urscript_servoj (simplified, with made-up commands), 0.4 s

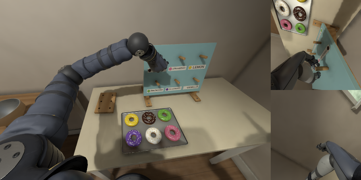R joints 50 68 -4 137 19 -102 138, 473 -429 471, 100 2 -1, 2 -100 -3, 96, tips 15 -12 123, 21 106 124, 4 106 125, -13 107 122, -28 104 102. L joints 84 40 -62 111 61 -75 -110, 623 108 309, 98 -17 -8, 14 37 92, 14, tips 14 -32 124, 25 -62 126, 6 -60 125, -10 -43 56, -22 -42 51. Torso joints 594. Head 24 42. Camera 127 34 532, 68 30 -67, 41 -91 0
right: servoj([0.8687, 1.1786, -0.0732, 2.3877, 0.3385, -1.7865, 2.4066])
right: rq_move(0)
right: set_thumb([0.015, -0.012, 0.123])
right: set_index([0.021, 0.106, 0.124])
right: set_middle([0.004, 0.106, 0.125])
right: set_ring([-0.013, 0.107, 0.122])
right: set_little([-0.028, 0.104, 0.102])
left: servoj([1.4741, 0.7051, -1.0830, 1.9386, 1.0629, -1.3006, -1.9113])
left: rq_move(218)
left: set_thumb([0.014, -0.032, 0.124])
left: set_index([0.025, -0.062, 0.126])
left: set_middle([0.006, -0.060, 0.125])
left: set_ring([-0.010, -0.043, 0.056])
left: set_little([-0.022, -0.042, 0.051])
set_torso([0.594])
set_head([0.4186, 0.7347])

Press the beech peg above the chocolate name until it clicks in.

left: servoj([1.5136, 0.6863, -1.0690, 1.9780, 1.0822, -1.3600, -1.8624])
left: rq_move(177)
left: set_thumb([0.015, -0.025, 0.124])
left: set_index([0.025, -0.069, 0.126])
left: set_middle([0.006, -0.069, 0.125])
left: set_ring([-0.010, -0.041, 0.062])
left: set_little([-0.021, -0.040, 0.059])
set_head([0.4157, 0.7353])
